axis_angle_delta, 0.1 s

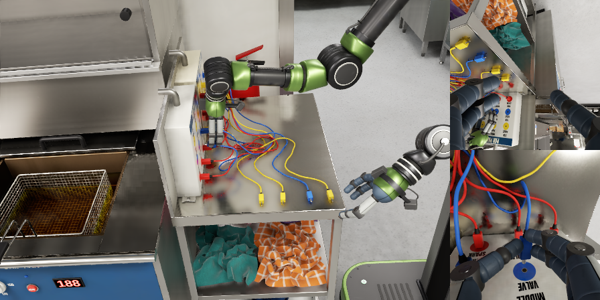R 675 -111 115, 11 19 -98, -13 98 18, 4, tips 0 -10 143, 12 8 145, -12 13 147. L 344 206 140, 62 -29 -73, 42 91 0, 60, tips 0 39 145, 12 -38 147, -12 -38 147. Base. Camera 557 952 878, 7 -80 -60, -100 -2 -9

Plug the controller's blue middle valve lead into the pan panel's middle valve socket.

right position: 0.6 0.0 -0.1; rotation: -0.22 0.38 0.90 2.0; gripper: 0.0; thumb: 0.0 1.6 -0.7; index: 0.0 -1.1 -0.5; middle: 0.0 -1.8 -0.7
left position: 0.0 0.0 0.0; rotation: 0.75 -0.66 0.06 0.1; gripper: 6.0; thumb: 0.0 0.1 0.0; index: 0.0 0.0 0.0; middle: 0.0 -0.1 0.0
base: 0.0 0.0 0.0
